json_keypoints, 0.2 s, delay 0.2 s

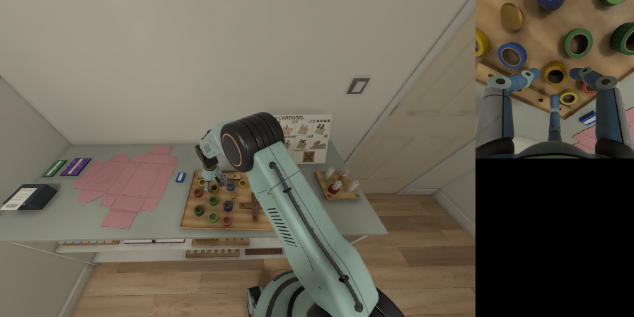R 515 261 65, 0 -1 -100, 5 100 -1, 54, tips 0 -35 146, 30 18 147, -30 18 147. Base. Head -8 48. Camera 47 200 766, 67 -9 -74, -13 -99 0
{"arm": {"points": [514.7, 262.1, 185.2, 513.0, 224.2, 65.5, 517.0, 298.5, 65.0], "thumb": [0.0, -35.2, 146.3], "index": [30.4, 17.9, 146.8], "middle": [-30.4, 17.8, 146.6]}, "base": [0.0, 0.0, 0.000], "head": [-0.132, 0.832]}

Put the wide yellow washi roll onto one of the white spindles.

{"arm": {"points": [515.2, 264.0, 182.5, 513.9, 226.4, 62.5, 518.0, 301.4, 62.5], "index": [30.5, 18.0, 146.8], "middle": [-30.4, 17.9, 146.5]}, "base": [0.1, 0.0, 0.000]}
